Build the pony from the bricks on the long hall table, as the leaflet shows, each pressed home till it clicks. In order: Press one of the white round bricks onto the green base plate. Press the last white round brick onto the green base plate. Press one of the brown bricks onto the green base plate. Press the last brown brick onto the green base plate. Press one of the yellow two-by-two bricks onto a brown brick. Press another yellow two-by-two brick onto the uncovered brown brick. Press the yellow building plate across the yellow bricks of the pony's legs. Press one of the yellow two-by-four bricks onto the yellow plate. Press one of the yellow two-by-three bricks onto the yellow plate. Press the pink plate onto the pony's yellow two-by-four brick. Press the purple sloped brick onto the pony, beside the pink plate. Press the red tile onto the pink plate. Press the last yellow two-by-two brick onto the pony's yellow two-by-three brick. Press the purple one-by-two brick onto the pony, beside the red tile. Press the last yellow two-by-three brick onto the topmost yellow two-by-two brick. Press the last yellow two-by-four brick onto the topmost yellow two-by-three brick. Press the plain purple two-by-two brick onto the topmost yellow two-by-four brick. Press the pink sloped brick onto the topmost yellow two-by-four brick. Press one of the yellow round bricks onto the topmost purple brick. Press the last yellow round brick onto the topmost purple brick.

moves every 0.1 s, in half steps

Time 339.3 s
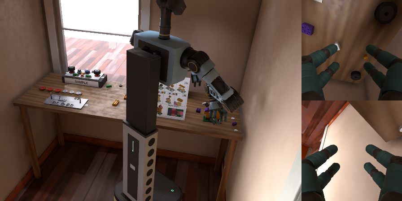C530 R628750611530585456583500556046t519469631i519531631m481531631r481470631e622686561 L606740723517599499493503600047t518531631i519468631m481469631r481530631e521672725

hold
hold
hold
R518502519
R538504538
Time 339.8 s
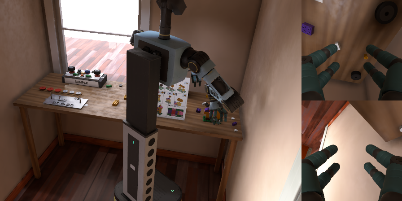C530 R628750611530585456583500556046t519469631i519531631m481531631r481470631e622686562 L606740722517599499493502600047t518531631i519468631m481469631r481530631e521673725

R561504563
R576502579
R586498589
R589494592
R590496594
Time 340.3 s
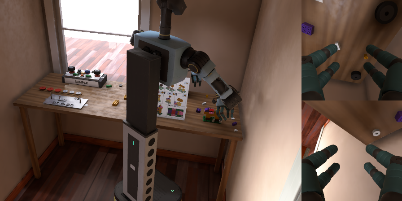C530 R644751627529584455583501555046t519469631i519531631m481531631r481470631e624689576 L606740722517599499493502600047t518531631i519468631m481469631r481530631e521672725

R590504591
R588520588
R581536581
R561550563
R542556543
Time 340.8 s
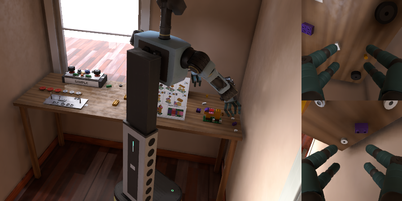C530 R661756644529584455584501555046t519469631i519531631m481531631r481470631e624688598 L606740722517599499493502600047t518531631i519468631m481469631r481530631e521672725

R520542522
R508524509
hold
hold
hold
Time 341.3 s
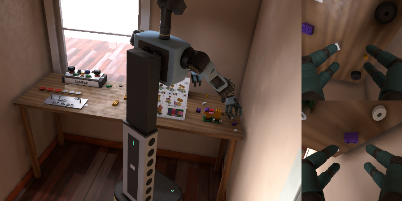C530 R664762647530585456583500556046t519469631i519531631m481531631r481470631e622688604 L606740722517599499493502600047t518531631i519468631m481469631r481530631e521672725

hold
R503514489t500502500i500496499m500496499r500503500
R508530479t500508499i500487498m500488498r500512498
R511542473t500503500i500495499m500495499r500505500
R512544472t500499501i500502501m500502501r500498501
